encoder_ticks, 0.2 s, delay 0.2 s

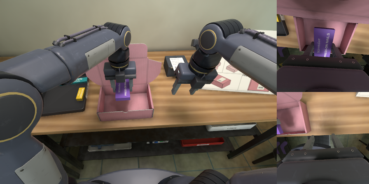R joints -25 -3 -5 100 -17 80 21, 368 -187 172, 14 9 -99, 2 -100 -9, 60. L joints -54 29 -30 83 -4 81 29, 431 40 130, 0 0 -100, 3 -100 0, 57. Torso joints 328. Base. Camera 50 -5 539, 66 -4 -75, -5 -100 0
1759,2017,1994,3190,1852,2960,2289,60,1432,2375,1704,2989,2001,2971,2373,57,328,0,0,2048

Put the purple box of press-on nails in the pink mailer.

1759,2017,1994,3191,1852,2959,2288,60,1438,2482,1721,3049,2047,2816,2392,55,329,0,0,2048
